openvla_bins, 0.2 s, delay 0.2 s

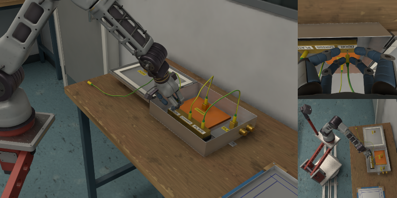R 96 20 1242, 33 63 70, -59 -44 67, 30, tips 18 -23 130, 18 23 131, -18 11 147, -18 -11 147. Base. Camera 758, 2 -84 -54

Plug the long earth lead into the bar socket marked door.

129 129 130 128 128 128 61 128 128 128 128 128 128 128 128 128 128 128 128 128 128 128
